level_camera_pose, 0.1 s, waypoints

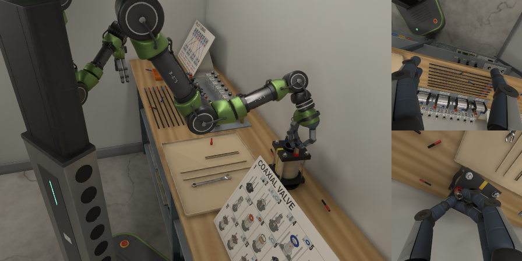R 384 703 979, -2 100 1, -73 -2 69, 1, tips 0 -8 145, 12 17 150, -12 2 144. L -360 657 1492, 0 100 0, -44 0 90, 126, tips 0 75 145, 12 -74 147, -12 -74 147. Base. Camera 1780, 0 55 83, 100 -1 0
R596676495498600501427498569001t500500500i500500500m500500500 L410664623500600500456500590126t500500500i500500500m500500500 B500500500

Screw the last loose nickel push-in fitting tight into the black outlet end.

R597677495499600500404499529000t500499500i500490496m500506502 L410664623500600500455500589126
